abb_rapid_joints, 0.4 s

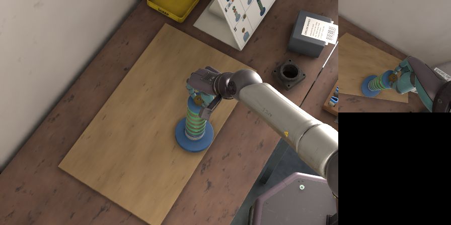R joints -45 46 -70 112 -108 -27 149, 545 -99 265, 0 1 -100, 84 -55 -1, 10, tips 12 29 124, 15 63 125, 7 45 63, -10 42 56, -22 41 51. Torso joints 785. Camera 515 514 1500, 7 -41 -91, -98 -20 1
MoveAbsJ [-44.8,46.1,-70.3,112.0,-108.1,-26.9,148.7], vmax, fine, tool0;
g_MoveTo 9.8;
Set_thumb [12.4,29.3,123.9];
Set_index [15.2,63.3,125.0];
Set_middle [6.8,44.9,62.9];
Set_ring [-10.0,42.3,56.1];
Set_little [-21.8,41.2,50.9];
Set_torso [785.1];

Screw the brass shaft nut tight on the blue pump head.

MoveAbsJ [-47.3,49.8,-73.4,111.6,-110.7,-28.5,157.8], vmax, fine, tool0;
g_MoveTo 0.0;
Set_thumb [21.7,63.4,108.8];
Set_index [22.0,29.6,108.5];
Set_middle [6.7,44.4,63.2];
Set_ring [-10.2,42.5,55.9];
Set_little [-21.6,41.7,50.9];
